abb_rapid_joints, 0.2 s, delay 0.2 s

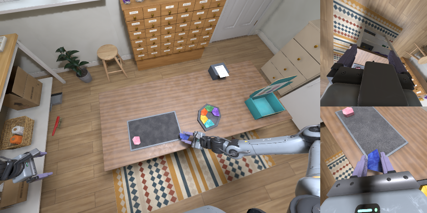R joints 45 64 -120 108 23 -5 -147, 327 -201 945, 48 60 -64, 86 -47 21, 40. L joints -17 106 -20 110 -44 3 -142, 337 525 1094, 10 -5 -99, 95 31 8, 94. Torso joints 727. Head -13 66. Camera 218 -14 1757, 40 -9 -91, -23 -97 0
T_ROB_R: MoveAbsJ [45.2,63.8,-119.6,107.9,22.7,-5.5,-147.5], vmax, fine, tool0;
T_ROB_R: g_MoveTo 40.3;
T_ROB_L: MoveAbsJ [-16.7,105.7,-20.2,110.1,-43.8,3.2,-141.6], vmax, fine, tool0;
T_ROB_L: g_MoveTo 94.0;
Set_torso [727.4];
Set_head [-13.4,66.0];

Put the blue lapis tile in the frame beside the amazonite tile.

T_ROB_R: MoveAbsJ [39.8,65.5,-116.7,108.6,31.5,-13.8,-139.8], vmax, fine, tool0;
T_ROB_R: g_MoveTo 30.1;
